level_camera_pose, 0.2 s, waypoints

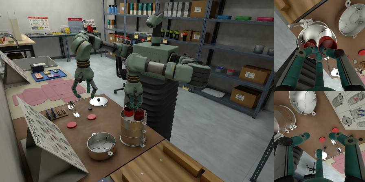R -247 389 750, 0 100 0, -88 0 47, 59, tips 0 -38 147, 32 19 146, -32 19 146. L -5 443 720, 0 100 0, -76 0 -65, 1, tips 0 9 146, 7 -4 146, -7 -4 146. Base. Camera 1499, 2 43 90, 100 -4 0
R438597437500600500412500547059t500500500i500500500m500500500 L499611430500600500424500435001t500500500i500500500m500500500 B500500500

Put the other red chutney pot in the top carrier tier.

L498618430497600497424496436000t500491495i494507496m508507494
